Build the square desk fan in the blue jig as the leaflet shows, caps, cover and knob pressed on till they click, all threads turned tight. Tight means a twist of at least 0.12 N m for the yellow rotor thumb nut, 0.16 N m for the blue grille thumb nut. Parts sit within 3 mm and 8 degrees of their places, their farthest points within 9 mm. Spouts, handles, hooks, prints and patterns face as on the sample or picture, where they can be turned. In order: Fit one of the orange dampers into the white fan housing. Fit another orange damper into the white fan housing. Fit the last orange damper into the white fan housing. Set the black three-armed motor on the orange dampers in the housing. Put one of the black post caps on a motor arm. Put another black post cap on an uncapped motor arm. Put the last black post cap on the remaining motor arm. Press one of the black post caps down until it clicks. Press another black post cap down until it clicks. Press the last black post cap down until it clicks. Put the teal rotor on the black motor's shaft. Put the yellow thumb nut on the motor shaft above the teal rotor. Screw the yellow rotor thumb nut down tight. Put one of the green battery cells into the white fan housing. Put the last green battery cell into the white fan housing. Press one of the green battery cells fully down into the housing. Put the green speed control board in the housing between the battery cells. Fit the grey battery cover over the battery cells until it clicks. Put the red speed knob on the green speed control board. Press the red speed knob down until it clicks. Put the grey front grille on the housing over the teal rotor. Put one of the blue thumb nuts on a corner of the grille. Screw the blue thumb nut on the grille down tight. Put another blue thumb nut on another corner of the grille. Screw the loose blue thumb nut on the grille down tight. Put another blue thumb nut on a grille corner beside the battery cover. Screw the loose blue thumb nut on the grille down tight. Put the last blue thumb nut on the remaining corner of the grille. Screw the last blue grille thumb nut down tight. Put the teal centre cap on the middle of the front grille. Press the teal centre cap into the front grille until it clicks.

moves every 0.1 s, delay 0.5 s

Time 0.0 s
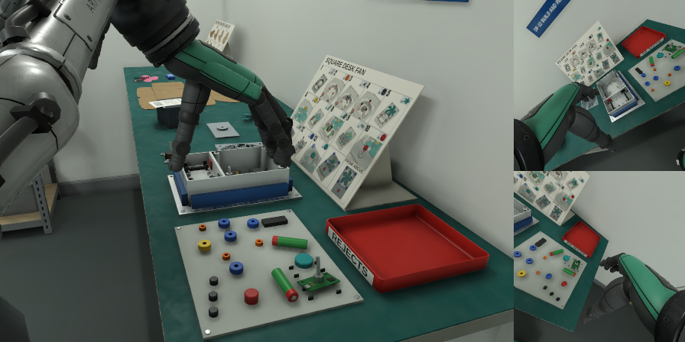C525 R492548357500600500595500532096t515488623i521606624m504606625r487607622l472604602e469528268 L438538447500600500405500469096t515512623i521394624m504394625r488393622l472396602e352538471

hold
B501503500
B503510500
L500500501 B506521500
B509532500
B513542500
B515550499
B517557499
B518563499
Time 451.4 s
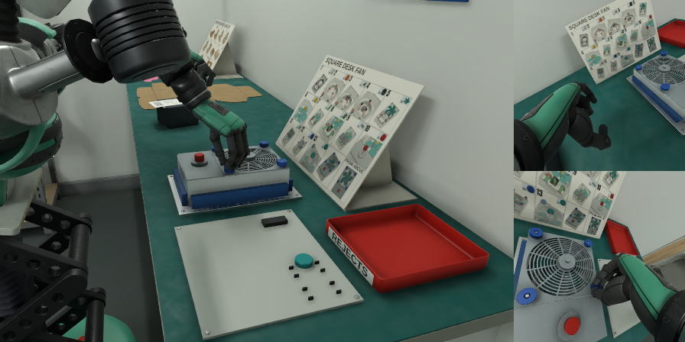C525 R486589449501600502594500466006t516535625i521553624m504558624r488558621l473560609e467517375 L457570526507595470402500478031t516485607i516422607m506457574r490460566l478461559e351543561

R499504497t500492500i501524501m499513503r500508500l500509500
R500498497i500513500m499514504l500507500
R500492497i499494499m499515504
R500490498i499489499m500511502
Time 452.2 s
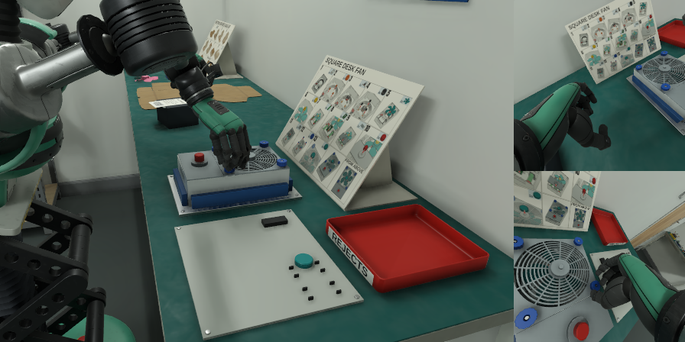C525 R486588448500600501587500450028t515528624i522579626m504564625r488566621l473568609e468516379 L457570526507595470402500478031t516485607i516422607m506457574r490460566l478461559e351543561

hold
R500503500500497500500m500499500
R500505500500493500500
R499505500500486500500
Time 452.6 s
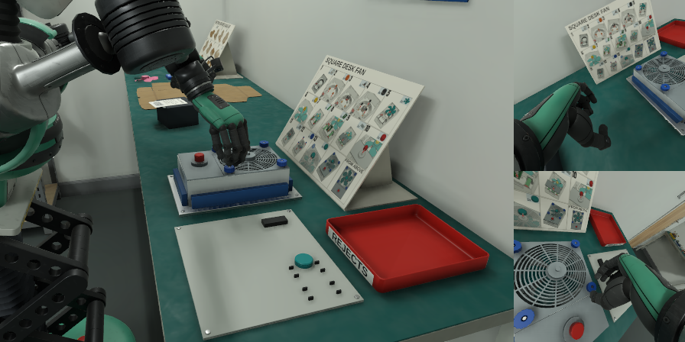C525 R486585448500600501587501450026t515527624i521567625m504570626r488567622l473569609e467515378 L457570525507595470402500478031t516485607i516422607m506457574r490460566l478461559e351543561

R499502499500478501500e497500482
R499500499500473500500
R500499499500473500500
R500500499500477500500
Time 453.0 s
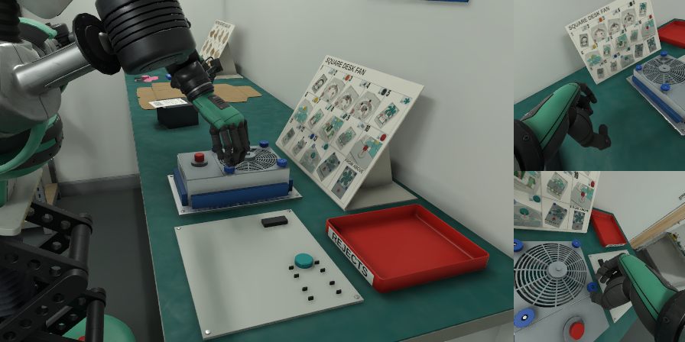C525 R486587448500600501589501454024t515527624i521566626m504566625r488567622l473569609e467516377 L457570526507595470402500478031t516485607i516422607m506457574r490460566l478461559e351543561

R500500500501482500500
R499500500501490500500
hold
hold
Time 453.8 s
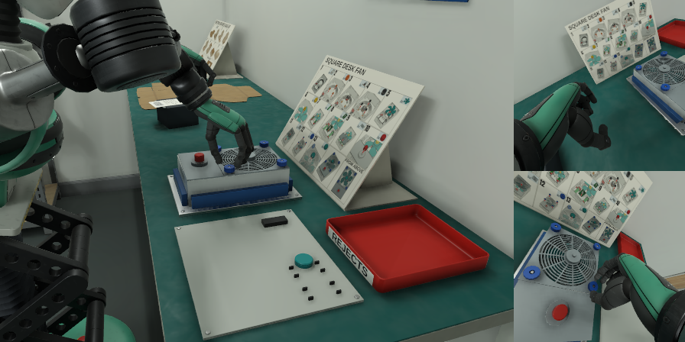C525 R485587448499600501600501503024t515527624i521566626m504566625r488567622l473569609e465518363 L457570526507595470402500478031t516485607i516422607m506457574r490460566l478461559e351543561

R499501501
Rt500504500i500494500m500495500r500495500l500495500
R499501500t500504500i500496500m500496500r500496500l500496500
R499505500e500498502
R499509500t500505499i500496499m500498499
R499510500t501516495i499491497m501495498
R498513500499503501500t503525489i499486494m501493497
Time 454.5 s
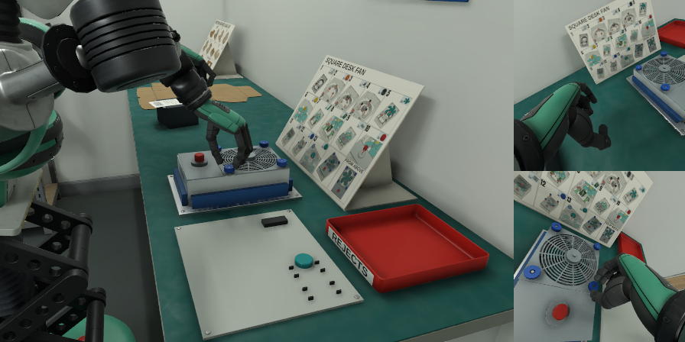C525 R485587448499600501600501503016t515531624i521562626m504562625r488562622l472565609e465518364 L457570526507595470402500478031t516485607i516422607m506457574r490460566l478461559e351543561

R498513500499517502500t502520491i500488495
R497513500499533502500t499489504i501503501m500504502e508500535
R496512500499542502500t499487505i501505502e508501542
R497512500499544503500t499488504i500506503e507505542
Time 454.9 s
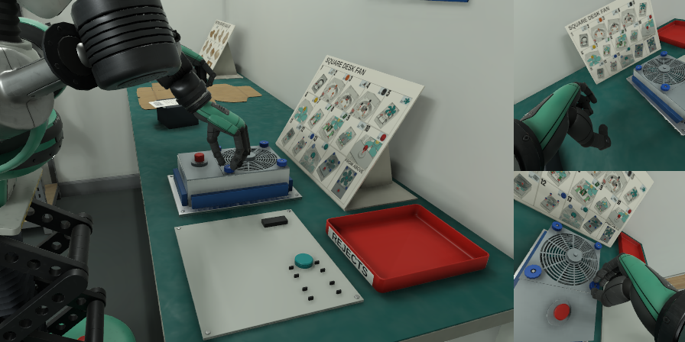C525 R485588448499600501600501503009t515534624i521558625m504558625r488559622l472562609e465517364 L457570525507595470402500478031t516485607i516422607m506457574r490460566l478461559e351543561

R498512500499545503500t500491503i500507503m499504502e507511538
R498513499499545502500t501493502m499503502e503506537
R498513499500545502500t500499500i500509503e496494536
R498512499500542502500i500510504m499502503e492488533
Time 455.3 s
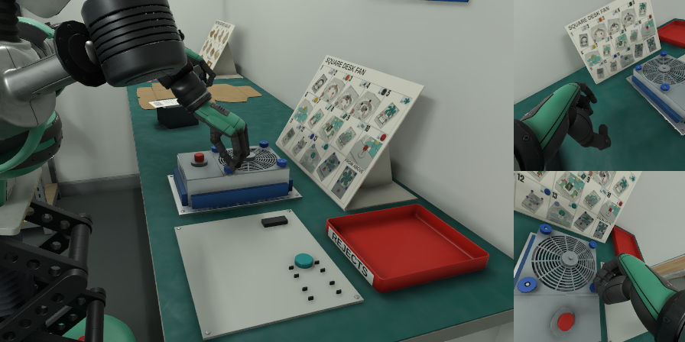C525 R486589448501600502596499473000t515543621i521555623m505555623r488559622l472561609e467516375 L457570525507595470402500478031t516485607i516422607m506457574r490460566l478461559e351543561

R498512499500528502500t500501500i500512504e495495523
Ri500514504m499502504e499501510
Ri500515503
Ri500516504
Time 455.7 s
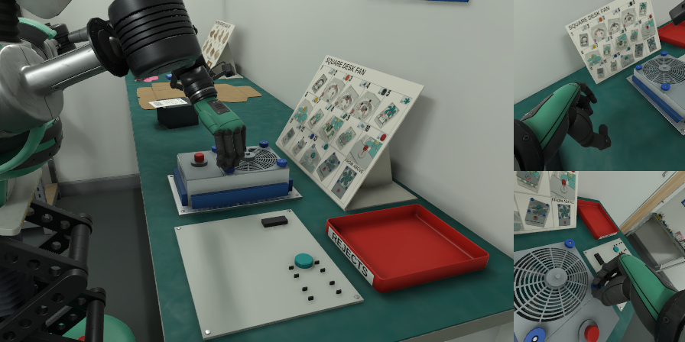C525 R486589449502600501568500427007t515534624i521554624m504558624r488559622l472561609e468518386 L457570526507595470402500478031t516485607i516422607m506457574r490460566l478461559e351543561

R497512499t500497500i501519504m500506504r500503500l500503500
R497507499t500492500i501525503m500513504r500508500l500507500
R497501498t500493500i501527503m500515504l500507500
R499496497i500525501m499514503e498495497
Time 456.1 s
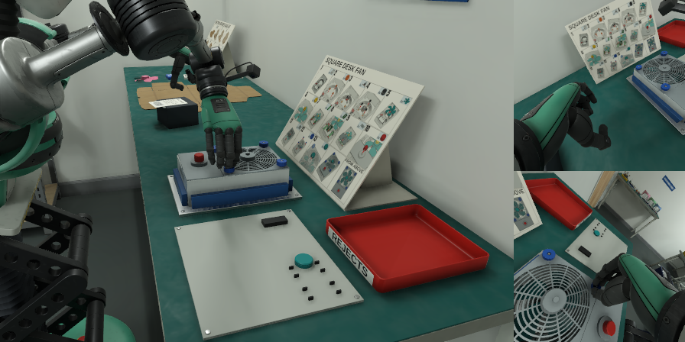C525 R487589449502600501534500406006t515535624i520553624m504558624r488559622l472561609e466513394 L457570526507595470402500478031t516485607i516422607m506457574r490460566l478461559e351543561

R500491497i500502499m499513503e495490498
R500491498i500488499m500502500e494489500
R499495499i500486499m500495498e495491501
R500498500m500494498e497495502
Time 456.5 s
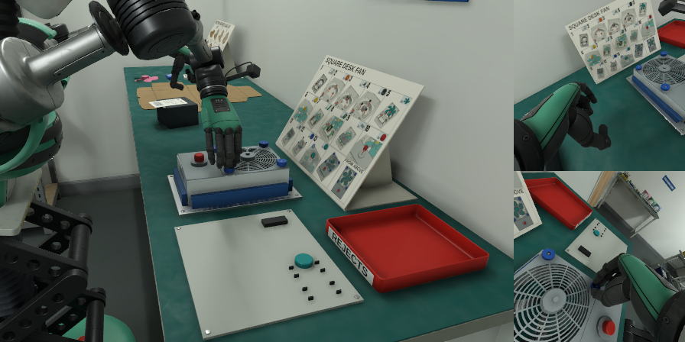C525 R486588449502600501535500406012t515532624i521559625m504560625r488562622l472564609e466513394 L457570526507595470402500478031t516485607i516422607m506457574r490460566l478461559e351543561

Rm500496498
hold
Ri500499500
hold
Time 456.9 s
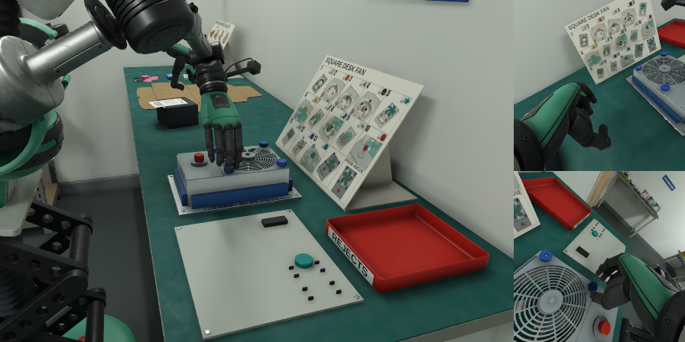C525 R486586448501600501534501406030t515527624i521572626m504572627r488567622l472569609e464509394 L457570525507595470402500478031t516485607i516422607m506457574r490460566l478461559e351543561

hold
R500503500500498500500
R500506500500493500500
R499505500500484500500
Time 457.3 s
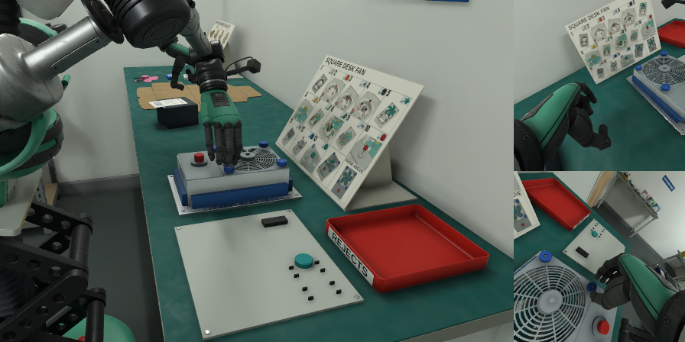C525 R486585448501600501534501406025t515527624i521567625m504567625r488567622l472569609e463509394 L457570526507595470402500478031t516485607i516422607m506457574r490460566l478461559e351543561

R499502500500476500500
R499500500500471500500
R499500499500470500500e497492481
R500499499500470500500
R500499500500470500500
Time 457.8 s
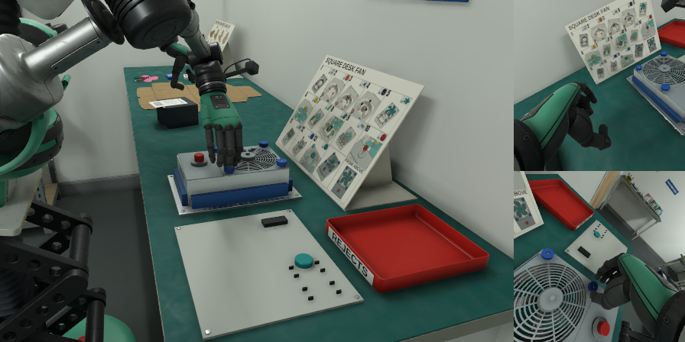C525 R486587448500600501540501409024t515527624i521566625m504567625r488567622l472569609e463509394 L457570526507595470402500478031t516485607i516422607m506457574r490460566l478461559e351543561

R499500500500469500500
R499500499501469500500
R499500499500470500500e496498472
R500500499500471500500
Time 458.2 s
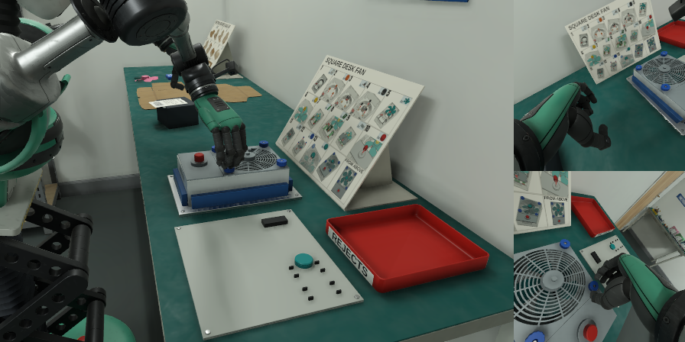C525 R486587448500600501577501436024t515527624i521566625m504567625r488567622l472569609e463506386 L457570526507595470402500478031t516485607i516422607m506457574r490460566l478461559e351543561

R500499500500475500500
R500499499500481500500
R500500499500489500500
R499500500
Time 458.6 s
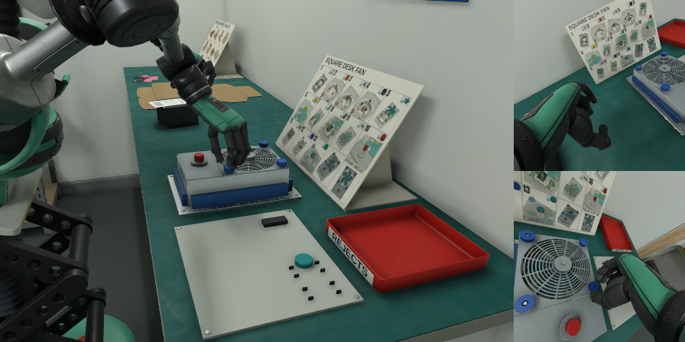C525 R486587448499600501595501469024t515527624i521566625m504567625r488567622l472569609e462506378 L457570526507595470402500478031t516485607i516422607m506457574r490460566l478461559e351543561

hold
hold
hold
hold
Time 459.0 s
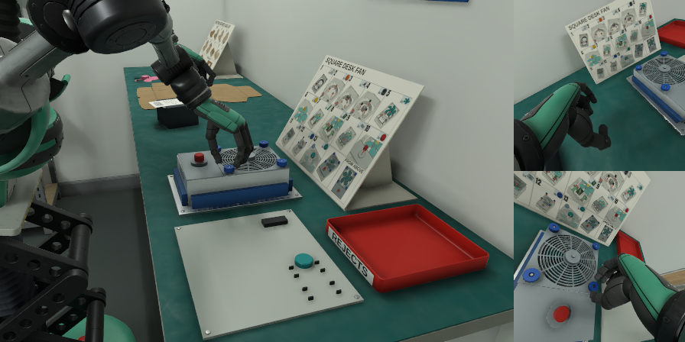C525 R485587448499600500600501502024t515527624i521566625m504567625r488567622l472569609e461507367 L457570525507595470402500478031t516485607i516422607m506457574r490460566l478461559e351543561

R500501500t500505500i500495500m500495500r500495500l500495500
hold
Rt500505500i500495500m500495500r500495500l500495500
Rt500505500i500495500m500495500r500495500l500495500
Rt500506498i500497499m500499499
R500501500t502523491i499487496m501494498
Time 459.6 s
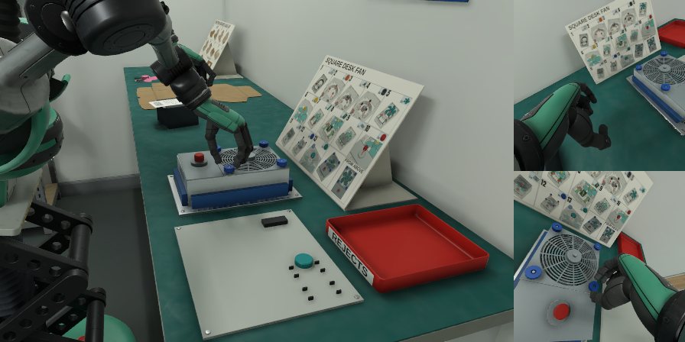C525 R485587448499600500600501503024t515527624i521566625m504567625r488567622l472569609e461507367 L457570526507595470402500478031t516485607i516422607m506457574r490460566l478461559e351543561

R499505500t500504499i500497499m500499500
R499509500t502516494i500491497m500495499
R499511500t501507498i500495498m500498500
R498512500500503500500t500493502i500503501m500502501
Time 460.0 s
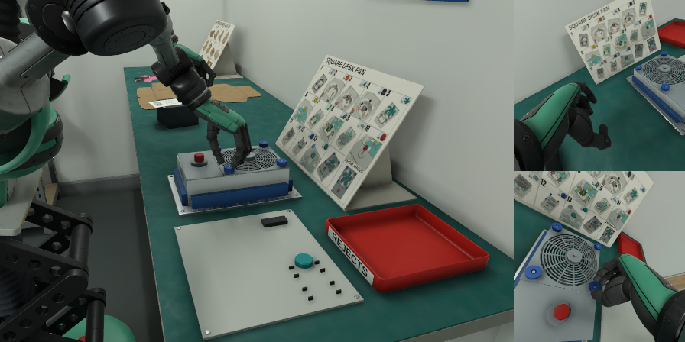C525 R485587448499600500600501503012t515533625i521560626m504561625r488561622l472563609e461507367 L457570526507595470402500478031t516485607i516422607m506457574r490460566l478461559e351543561

R498512500500517501500t500491503i500505502m500503502e504499521
R498512501500533502500t500491503i500507503e505497535
R499512501499542502500t501493502m500503502e506500543
R499512501499545502500t503502500i500502501m500500501e507506542
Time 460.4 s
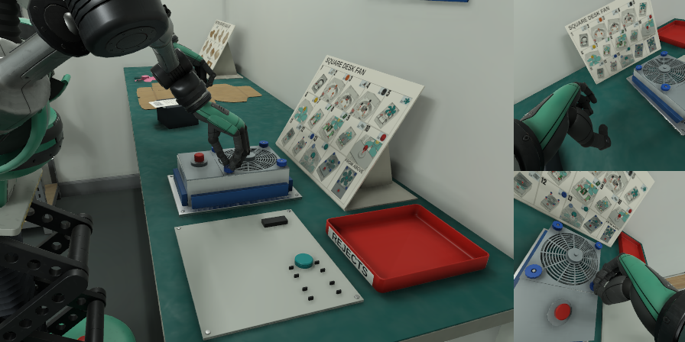C525 R485589448499600500600501503000t515544621i521554624m504557624r488558622l472560609e462508368 L457570525507595470402500478031t516485607i516422607m506457574r490460566l478461559e351543561

R499512500500545502500t504511497i500498499m500497500e507511538
R499512500500545502500t503516494i500497499m500496500r500495500l500496500e506513535
R499511500500545502500t503516493m500496500e505514531
R499511500500543502500t503513495i500499500e505515526
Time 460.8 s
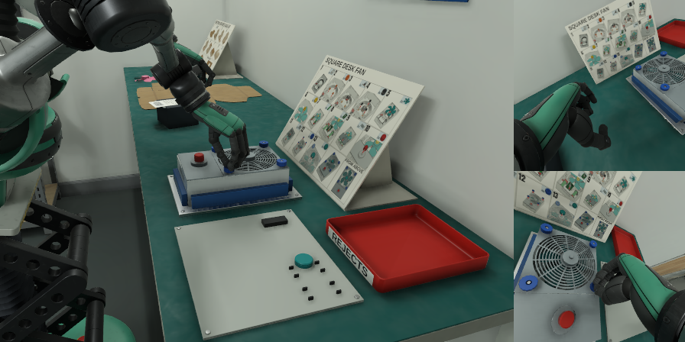C525 R486589448500600502598500480000t513543622i521553623m504557624r488558622l472560609e462507374 L457570525507595470402500478031t516485607i516422607m506457574r490460566l478461559e351543561

R499511500500528501500t503508497i500502501m500501501r500499500
Rt504505498i500504501
R498511500500502501500t504504499i500505502m500500502
Rt504505499i500504502
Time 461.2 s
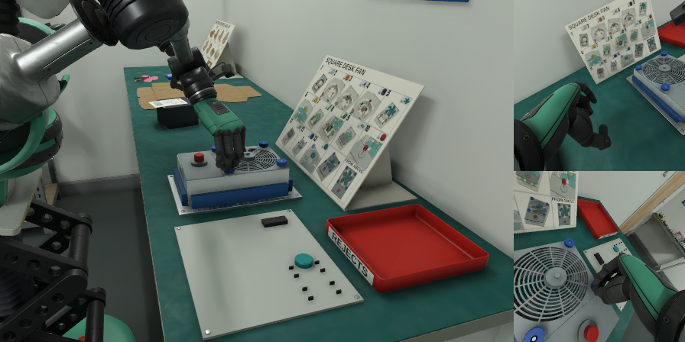C525 R486589449501600501562500422000t513542623i521550622m504555622r487556622l472558609e464510392 L457570525507595470402500478031t516485607i516422607m506457574r490460566l478461559e351543561

R499509500t504507498i500503502
R499505499t504502499i500506502m499502502r500503500l500503500
R499499499t503492501i500512503m499507503r500509500l500508500
R499494498t502486502i500515503m499510503r500510500l499511500
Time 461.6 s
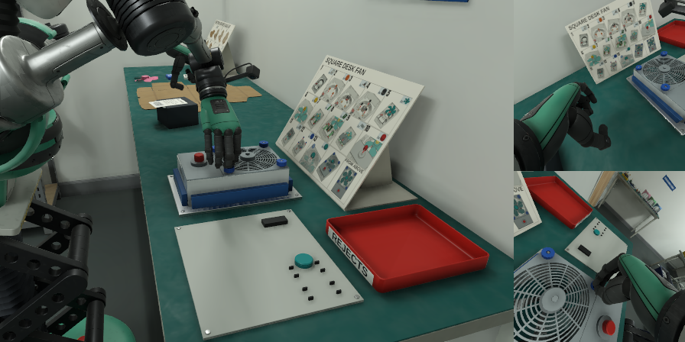C525 R486589449502600501534500406000t512542622i521550622m505556622r488554622l472556609e465512395 L457570525507595470402500478031t516485607i516422607m506457574r490460566l478461559e351543561

R499489498t501487502i500515503m500511502r500510500l500508500
R499490499l500505500
R500494500i500502500m500502500
hold
Rm500499500
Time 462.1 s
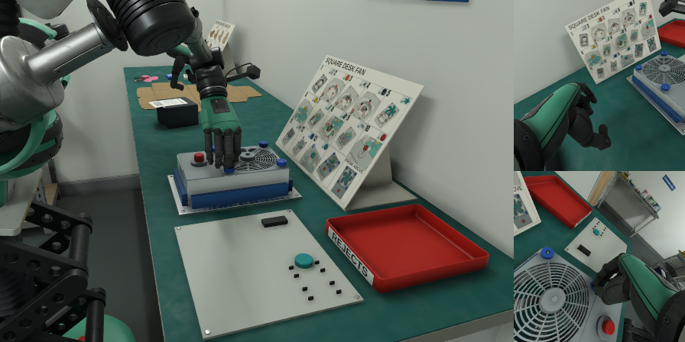C525 R486589449501600501534501406000t514541622i521553623m504557623r488557622l472560609e465511395 L457570526507595470402500478031t516485607i516422607m506457574r490460566l478461559e351543561

hold
hold
hold
Rt500496501i500506502m500496498r500499499
